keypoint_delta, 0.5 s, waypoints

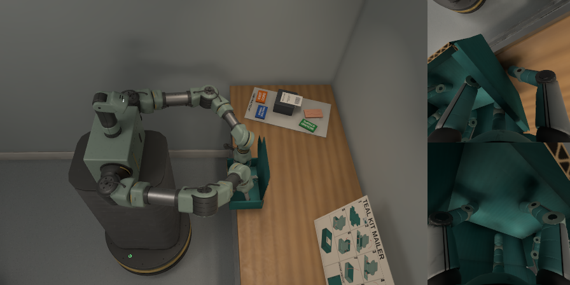R 160 1481 751, 21 96 17, -14 -14 98, 81, tips 0 -48 146, 42 24 147, -42 24 147. L 139 1483 883, 0 100 -1, -4 1 100, 13, tips 0 27 144, 7 -3 148, -8 -3 148. Base. Camera 2356, 0 82 57, 100 0 0

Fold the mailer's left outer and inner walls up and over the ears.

R498508498502501493503500503t500495501i502495501m500501499 L501460508498501547502499450t500509503i525485497m476485497 B500500500
